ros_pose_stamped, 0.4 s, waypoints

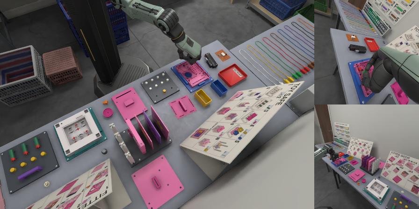R 541 -165 47, 0 1 -100, 100 2 0, 0, tips 22 42 129, 25 66 131, 8 54 76, -13 52 68. Base. Camera 570 -810 770, -13 43 -89, 95 31 1
pose: {position: {x: 0.5405, y: -0.1647, z: 0.0471}, orientation: {x: -0.702, y: -0.713, z: -0.001, w: 0.004}}
gripper: {position: 0.0000}
thumb: {thumb_x: 0.0223, thumb_y: 0.0416, thumb_z: 0.1287}
index: {index_x: 0.0247, index_y: 0.0658, index_z: 0.1310}
middle: {middle_x: 0.0081, middle_y: 0.0538, middle_z: 0.0760}
ring: {ring_x: -0.0134, ring_y: 0.0522, ring_z: 0.0676}
base: {forward: 0.0000, left: 0.0000, turn_left: 0.000}

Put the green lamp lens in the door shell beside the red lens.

pose: {position: {x: 0.5412, y: -0.1638, z: 0.0380}, orientation: {x: -0.701, y: -0.713, z: -0.004, w: 0.004}}
thumb: {thumb_x: 0.0232, thumb_y: 0.0484, thumb_z: 0.1257}
index: {index_x: 0.0258, index_y: 0.0602, index_z: 0.1282}
middle: {middle_x: 0.0081, middle_y: 0.0540, middle_z: 0.0766}
ring: {ring_x: -0.0134, ring_y: 0.0523, ring_z: 0.0676}
base: {forward: -0.0001, left: 0.0000, turn_left: 0.000}
